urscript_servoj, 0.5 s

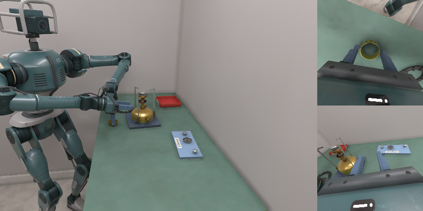R joints 88 25 -103 98 -4 -20 -86, 562 96 195, 59 78 -22, 80 -60 1, 39. L joints 96 46 -115 119 -96 70 -63, 381 178 27, 0 0 -100, -69 72 0, 65. Torso joints 409. Base. Camera 1127 -662 590, -43 82 -38, 88 48 4
servoj([1.5417, 0.4315, -1.8007, 1.7098, -0.0646, -0.3537, -1.4938]) # right
rq_move(164) # right
servoj([1.6812, 0.8014, -2.0126, 2.0696, -1.6823, 1.2190, -1.1022]) # left
rq_move(105) # left
set_torso([0.409])
set_base([0.000, 0.000, 0.0000])

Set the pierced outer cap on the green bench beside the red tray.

servoj([1.7356, 0.8337, -1.9768, 2.0759, -1.6134, 1.2719, -1.1472]) # left
set_base([0.000, 0.000, 0.0001])
